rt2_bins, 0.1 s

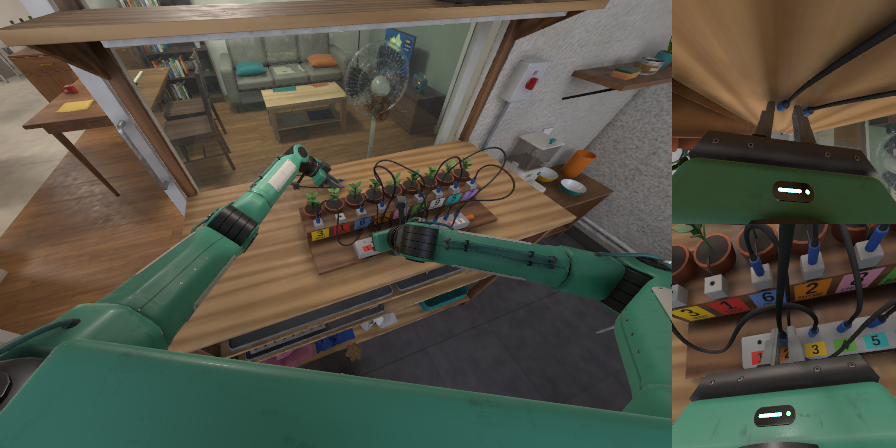R 567 -72 66, 62 30 -72, 42 -91 -1, 11. L 848 87 20, 24 -67 -70, 94 34 0, 26. Base. Head 6 49. Camera 135 8 604, 65 7 -76, 11 -99 0

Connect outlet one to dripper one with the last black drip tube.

0 128 128 128 128 128 128 254 128 128 128 128 128 128 194 128 128 128 128 128
